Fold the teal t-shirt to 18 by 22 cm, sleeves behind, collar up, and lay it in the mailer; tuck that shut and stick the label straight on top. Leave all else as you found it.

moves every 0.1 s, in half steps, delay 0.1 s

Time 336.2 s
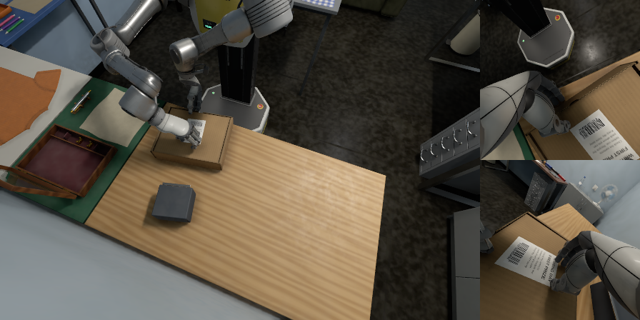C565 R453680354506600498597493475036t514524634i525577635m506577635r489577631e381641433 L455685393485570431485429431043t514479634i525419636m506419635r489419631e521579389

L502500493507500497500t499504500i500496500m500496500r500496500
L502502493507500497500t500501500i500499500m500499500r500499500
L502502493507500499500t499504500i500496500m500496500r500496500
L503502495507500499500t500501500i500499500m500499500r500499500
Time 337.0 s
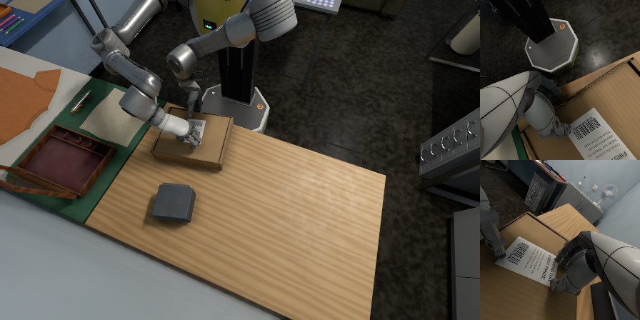C565 R453680354506600498597493475036t514524634i525577635m506577635r489577631e381641433 L455686390487578439484437424055t513485634i525413636m507413635r488413631e523581387

L502500493506500498500t499504500i500497500m500497500r500497500
L502500496504500499500
L502500499503500500500i500498500r500498500
hold
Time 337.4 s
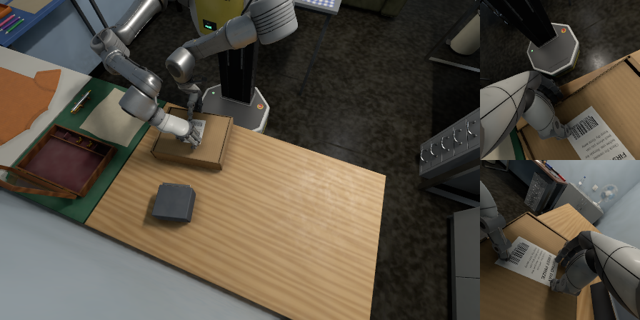C565 R453680354506600498597493475036t514524634i525577635m506577635r489577631e381641433 L455687389488581442483441421062t512488634i525410636m507410635r488410631e524582387

Rt500499501
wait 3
L503500500
L506500501
L506500501
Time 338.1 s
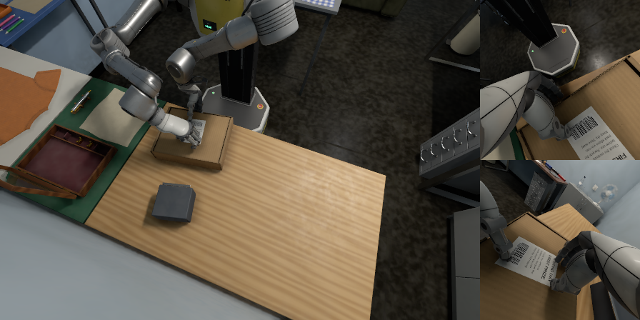C565 R453680354506600498597493475036t514525635i525577635m506577635r489577631e381641433 L456687389488581443483441421063t512489634i525410636m507410635r488409631e525583386

Rt500498500 L503498500
hold
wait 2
L503500500
L504500502
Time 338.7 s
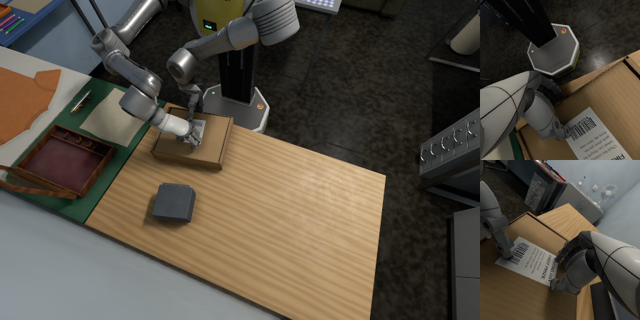C565 R453680354506600498597493475036t514525634i525577635m506577635r489577631e381641433 L456687388488581443483441421063t512489634i525410636m507410635r488409631e525583386

L504500502
Rt500499500 L504498502
L503498500
hold
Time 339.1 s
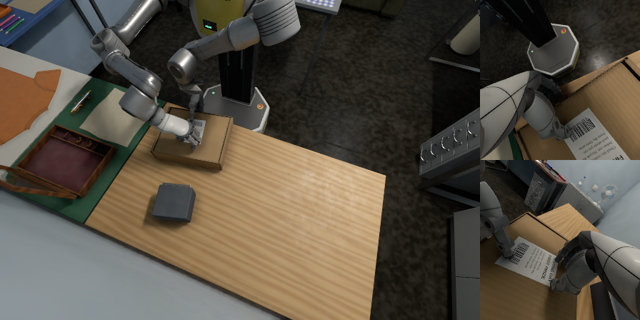C565 R453680354506600498597493475036t514525634i525577635m506577635r489577631e381641433 L457687388488581443483441421063t512489634i525410636m507410635r488409631e526583386

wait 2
L504500502
hold
L504500502
L504498502
